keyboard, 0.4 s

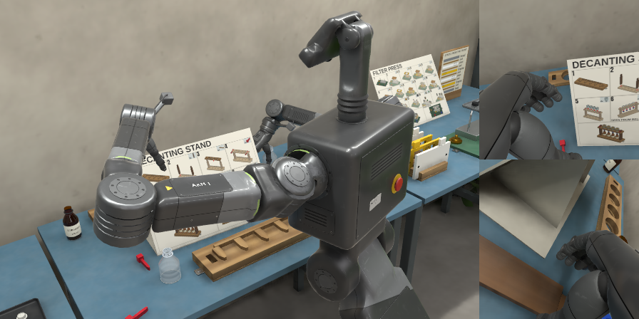R 33 841 1580, 1 100 0, -83 1 -55, 76, tips 15 2 124, 21 92 126, 4 92 125, -12 93 122, -28 94 107. L -254 563 1115, 28 91 32, 75 0 -66, 73, tips 15 -3 125, 21 -90 126, 3 -91 125, -13 -91 122, -28 -92 108. Base. Camera 910, -2 45 89, 100 4 0

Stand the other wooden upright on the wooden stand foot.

R> f9 L> x1
